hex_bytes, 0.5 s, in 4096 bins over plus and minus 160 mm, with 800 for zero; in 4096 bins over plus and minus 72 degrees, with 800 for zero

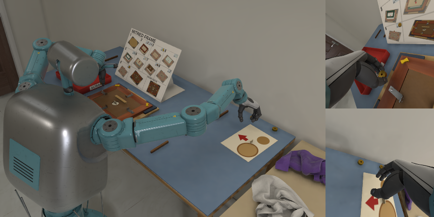R 398 898 1172, 0 100 1, 99 0 13, 37, tips 15 21 124, 24 73 125, 7 73 125. L -329 899 1505, 0 100 0, 27 0 -96, 18, tips 16 -30 124, 24 -63 125, 7 -63 124. Base. Camera 973, 0 58 81, 100 0 0

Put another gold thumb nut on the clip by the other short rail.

8008008008008008009BD800800800800800800800800800800800800800800800F998008008008008008008008008008473268C0
